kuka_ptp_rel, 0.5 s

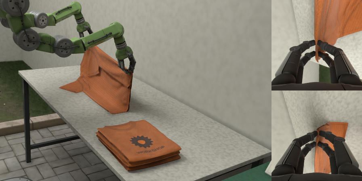R joints -2 18 46 47 147 104 -31, 702 -182 257, 41 0 -91, -91 0 -41, 0, tips 18 -4 147, 18 12 147, -18 8 148, -18 -8 148. L joints 22 31 45 32 40 -100 10, 711 410 295, 43 0 -90, -90 0 -43, 0, tips 19 7 147, 18 -10 147, -18 -8 147, -18 9 147. Torso joints 833. Base. Camera -218 -1695 775, 51 79 -34, 85 -51 8

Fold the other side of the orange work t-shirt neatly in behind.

R: PTP_REL {A1 0.00, A2 -0.05, A3 0.21, A4 0.09, A5 -0.15, A6 0.33, A7 -0.15}
R: GRIP(0.0)
L: PTP_REL {A1 -0.48, A2 3.61, A3 -5.81, A4 -1.57, A5 -2.57, A6 6.44, A7 -3.07}
L: GRIP(0.0)
